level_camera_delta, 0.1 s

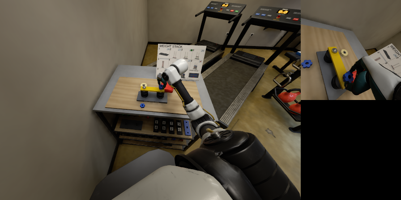R 79 479 535, 0 100 0, -51 0 86, 16, tips 16 25 124, 16 67 125, 7 44 65, -10 43 58, -22 41 52. Base. Head -28 49. Camera 1506, 0 76 64, 100 0 0

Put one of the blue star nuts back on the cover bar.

R500500500500546500485t500506499i500494499m500500500r500500500l501499500 B500500500
